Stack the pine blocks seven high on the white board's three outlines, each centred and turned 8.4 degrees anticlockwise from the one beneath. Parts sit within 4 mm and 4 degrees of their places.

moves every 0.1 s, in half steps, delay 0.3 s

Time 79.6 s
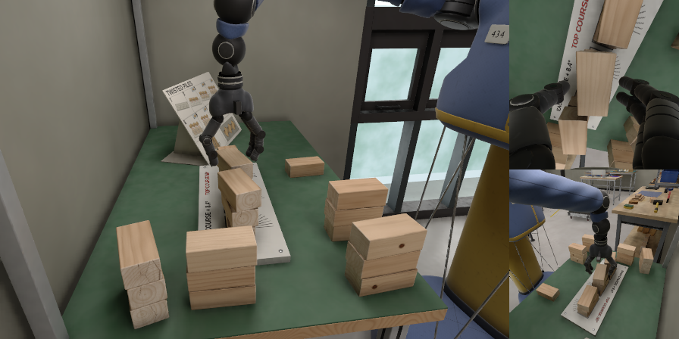C525 R485581446500600500591500541084t500446677i515553678m485553678e519455542

R548468542500468500500e523476547
R556484549501464498500
R556494549501464498500
R554502550501464498500
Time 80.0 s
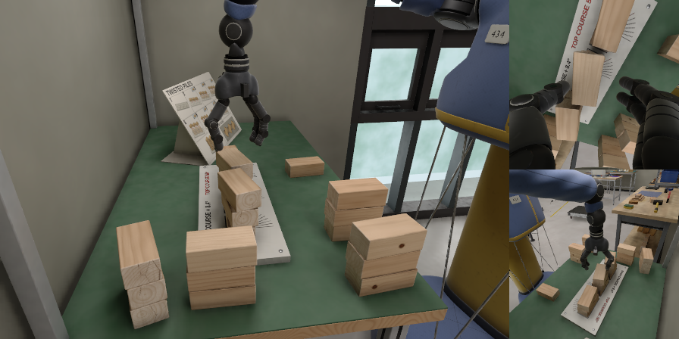C525 R490571450499600500586501550085t500445677i515553678m485553678e522449547

R556510551501462498500
R558520549501462498500e521510553
R558526549500462500500e522512551
R556526549500464500500
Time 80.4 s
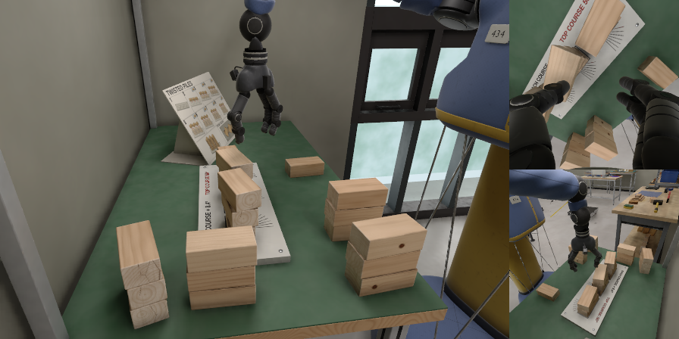C525 R500569460499600500572501569085t500445677i515553678m485553678e528447559

R556528551501464498500
R557530551501464498500
R556530549500464500500
R558528549500462500500e526524550
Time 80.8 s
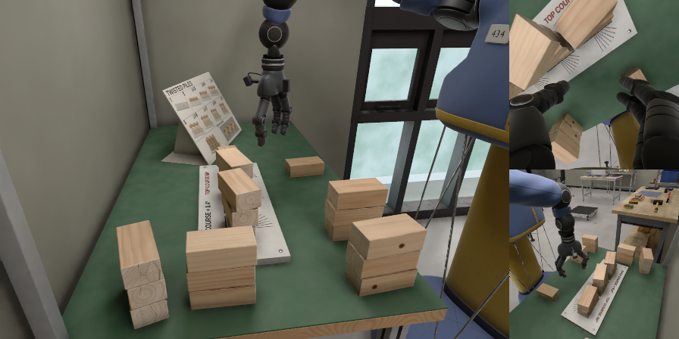C525 R513575472499600499547501588085t500445677i515553678m485553678e532450570

R558528549501462498500e527522548
R556528549501464498500e529524549
R554530548500464500500
R552530548500466500500
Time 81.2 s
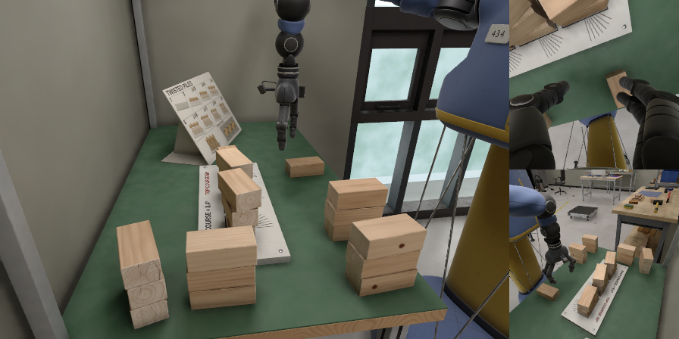C525 R524582483499600499522501598085t500445677i515553678m485553678e537455581

R550530543500468500500
R540532533502474501500e522554543
R528532523502482501500e517554534
R519528514501490498500
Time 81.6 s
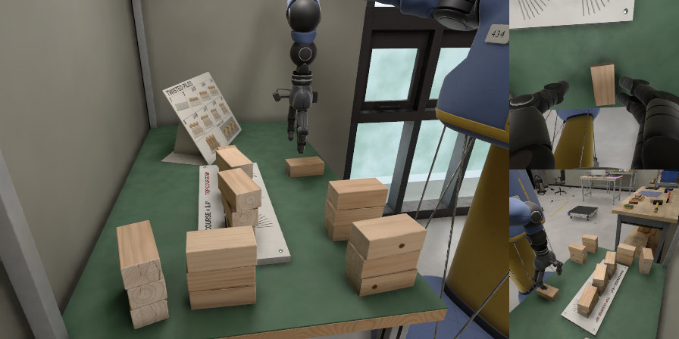C525 R535589493499600499495501600085t500445677i515553678m485553678e544460592

R511520505500496500500
R506510502500498500500
hold
hold
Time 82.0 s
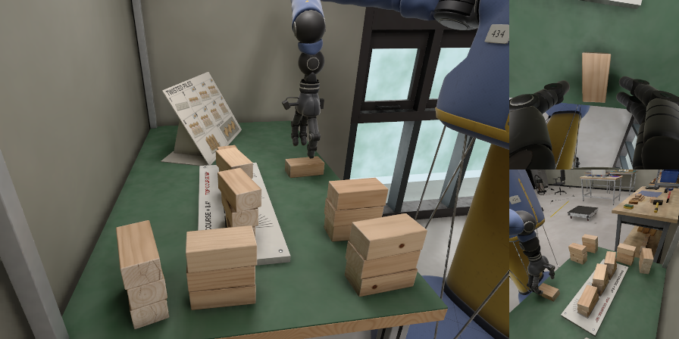C525 R542596499500600499480501598085t500445677i515553678m485553678e547469598

R503510499t500502500i500498500m500498500
R503524499502500501500t500505500i500495500m500495500
R503536499t500505500m500495500
R503538499t500505500i500495500m500495500e497536503
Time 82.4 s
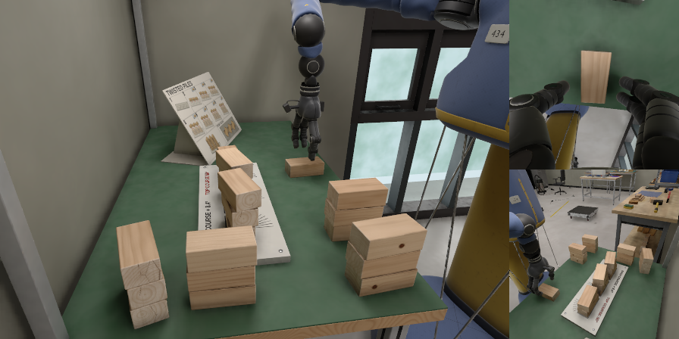C525 R542598500500600499479501598085t500445677i515553678m485553678e547470598

R504538499t500505500i500495500m500495500e503546511
R504532499t500505500i500495500m500495500e503538509
R503522499t500505500i500495500m500495500
R503512499t500505500i500495500m500495500
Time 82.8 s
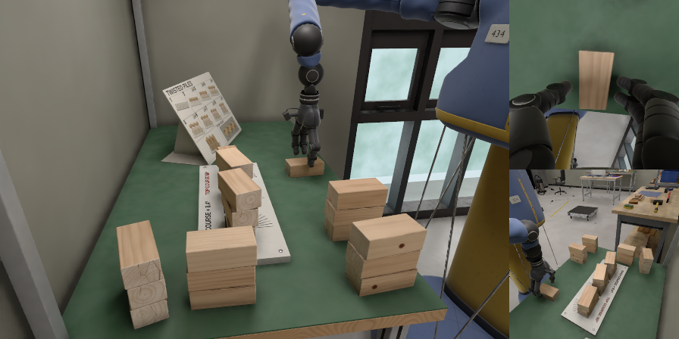C525 R542605500500600500479500598075t500450677i515548678m485548678e545474596

R503506499t500505500i500495500m500495500
R503502499t500505500i500495500m500495500
Rt500505500i500495500m500495500
Rt500501500i500499500m500499500
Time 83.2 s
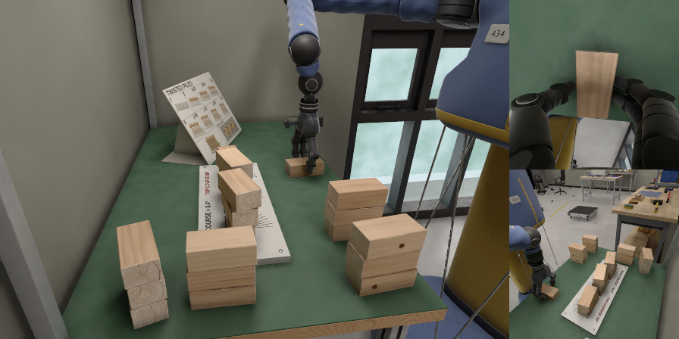C525 R542610500500600500479500598063t500456677i515542678m485542678e544480596

R501498498t500506499i500496499m500496499
Rt500511497i500492498m500492498
Rt500514497i500489498m500490498
hold
R501488498t500514497i500489498m500489498
R499472497500502500500
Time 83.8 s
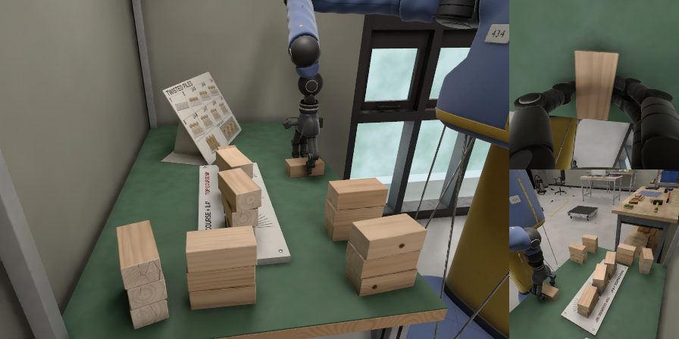C525 R542611499500600500479500598055t500461676i515539678m485539678e544480596

R489456495500508500500
R478444491500516500500
R464442487500524500500
R453448483500530500500e498472493
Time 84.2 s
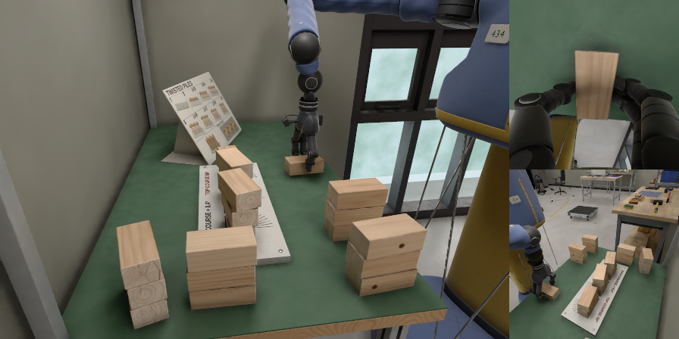C525 R541608499500600500481500598055t500461676i515539678m485539678e544479597

R445452481503534499500e489472482
R443454480502536501500e490476484
R446456479500536500500e493480487
R445454481500536500500
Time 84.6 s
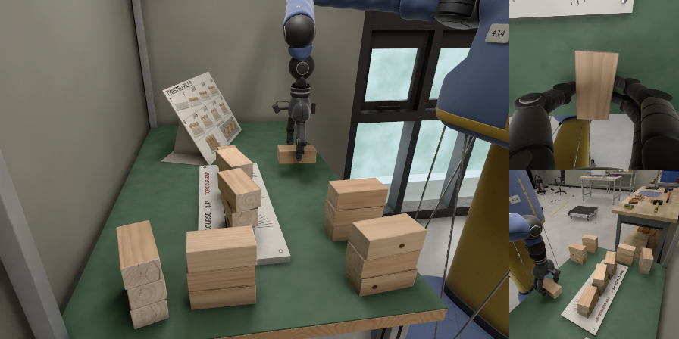C525 R533597497500600500499500600055t500461676i515539678m485539678e545474596

R445456481502536501500
R445456481501536503500
R444454478499536502500
R445456481500536500500e489480480
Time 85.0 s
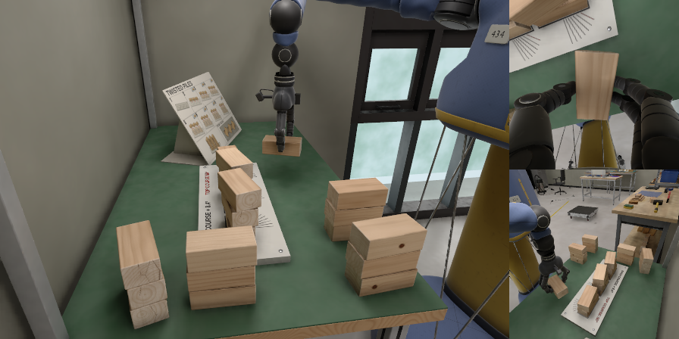C525 R522589493501600500523500597055t500461676i515539678m485539678e542468592

R445458481502536501500e486478477
R446460479501534503500e487462469
R445462481501534503500e489458469
R443460480501536503500e488468471
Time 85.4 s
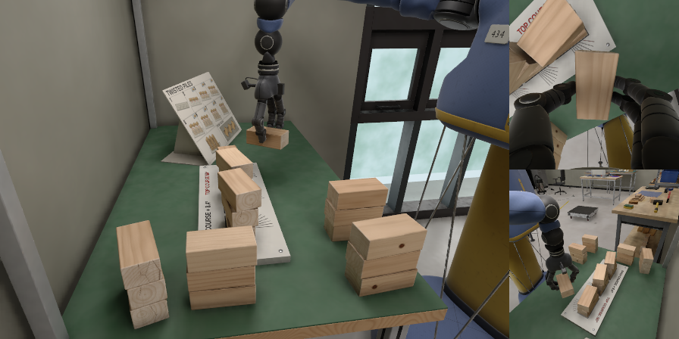C525 R508579489501600500551500586055t500461676i515539678m485539678e540464588

R445462481500536500500e487482473
R445464481500536500500e485488472
R446470483499534502500e486488471
R451478483501530503500e485496474
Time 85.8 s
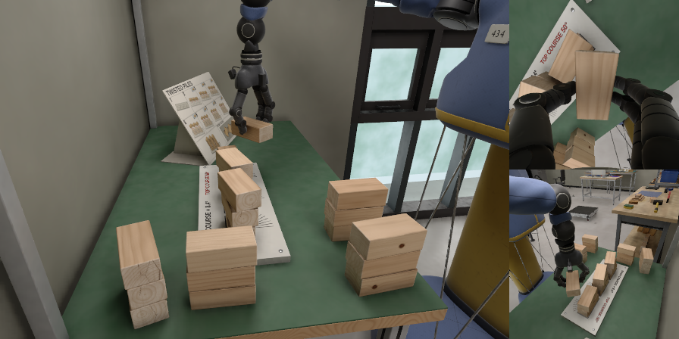C525 R496572485500600500572500570055t500461676i515539678m485539678e537456581

R462488486501526503500e485502474
R473500487499520502500
R481508492499514502500
R489510496500508500500
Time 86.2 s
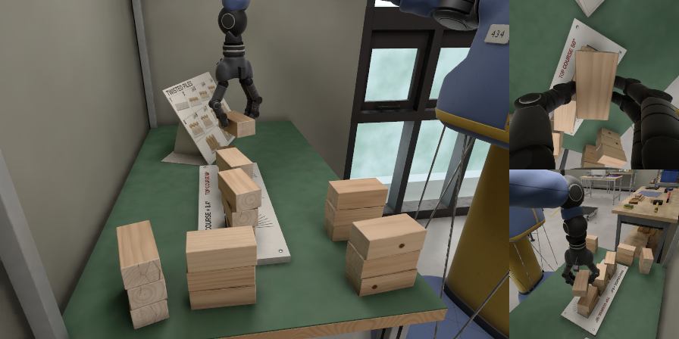C525 R485567482500600500586500551055t500461676i515538678m485539678e534453575

R497508497500504500500
hold
hold
hold
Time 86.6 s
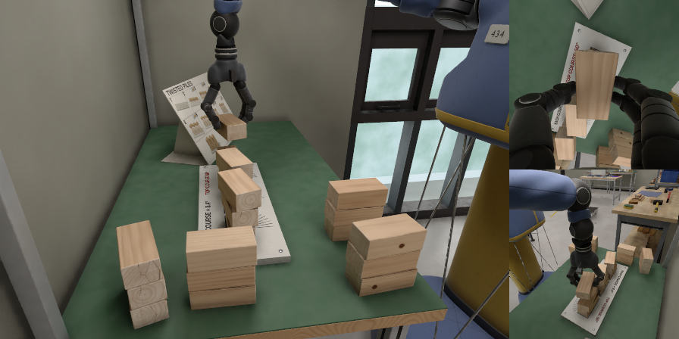C525 R481569481501600500591499542055t500461676i515538678m485539678e531454572

R501508496
R501522496
R501540496500502500500
R503548499
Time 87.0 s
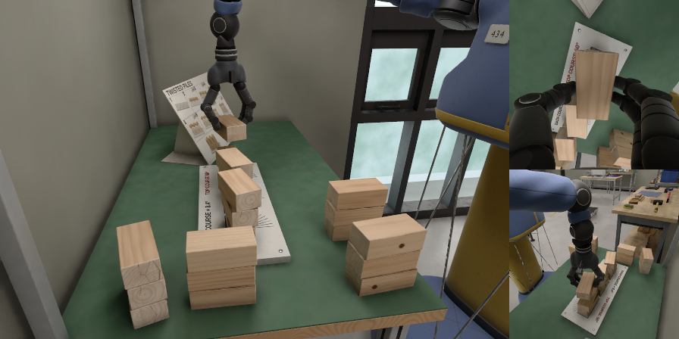C525 R481570481500600500591500542055t500461676i515539678m485539678e531455571

R503546499
R503536499e493520496
R505522497e495508494
R505510497e497508497
